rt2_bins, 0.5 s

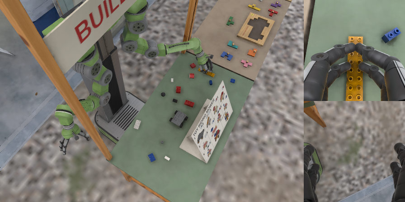R 158 -501 144, 20 -29 -94, -20 -95 25, 126, tips 18 -74 147, 18 74 147, -18 74 147, -18 -74 147. L 488 506 35, 61 7 -79, 12 -99 0, 0, tips 18 7 146, 18 -5 146, -18 -13 145, -18 15 145. Base. Camera 759 -557 1387, -29 39 -87, 80 60 0

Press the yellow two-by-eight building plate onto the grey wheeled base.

0 128 128 128 128 128 128 0 128 128 128 128 128 128 128 128 128 128 128 128 128 128 142 128 128 128 255 128 128 129 128 124 130 128 130 130 128 126 129 128 128 128
